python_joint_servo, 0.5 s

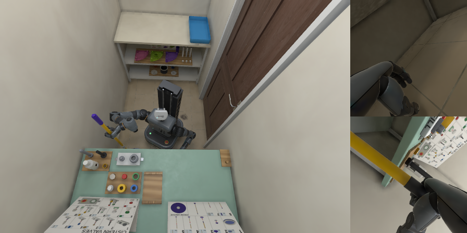R joints 104 66 -45 113 31 -114 -28, 489 -260 914, 38 -92 -4, 92 38 -2, 33, tips 17 -10 123, 24 40 67, 6 39 66, -13 36 60. L joints -31 28 -5 117 9 -39 21, 417 372 107, 15 2 -99, -98 -10 -15, 46, tips 17 -15 123, 26 -78 125, 6 -78 124, -15 -79 121. Torso joints 22. Base. Camera 608 356 2051, -41 -16 -90, -47 88 6
right.servo_j([1.809, 1.148, -0.780, 1.966, 0.542, -1.992, -0.489])
right.gripper.move(0.033)
right.move_thumb(0.017, -0.010, 0.123)
right.move_index(0.024, 0.040, 0.067)
right.move_middle(0.006, 0.039, 0.066)
right.move_ring(-0.013, 0.036, 0.060)
left.servo_j([-0.537, 0.494, -0.085, 2.047, 0.154, -0.678, 0.374])
left.gripper.move(0.046)
left.move_thumb(0.017, -0.015, 0.123)
left.move_index(0.026, -0.078, 0.125)
left.move_middle(0.006, -0.078, 0.124)
left.move_ring(-0.015, -0.079, 0.121)
torso.move(0.022)
base.move(0.000, 0.000, 0.000)

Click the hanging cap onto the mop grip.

right.servo_j([1.813, 1.144, -0.775, 1.963, 0.548, -2.000, -0.485])
right.gripper.move(0.035)
right.move_index(0.024, 0.042, 0.063)
right.move_middle(0.006, 0.042, 0.061)
right.move_ring(-0.013, 0.038, 0.058)
left.servo_j([-0.537, 0.493, -0.085, 2.048, 0.154, -0.675, 0.373])
left.move_thumb(0.017, -0.016, 0.123)
left.move_index(0.026, -0.078, 0.124)
left.move_middle(0.006, -0.079, 0.124)
base.move(0.064, -0.005, -0.169)
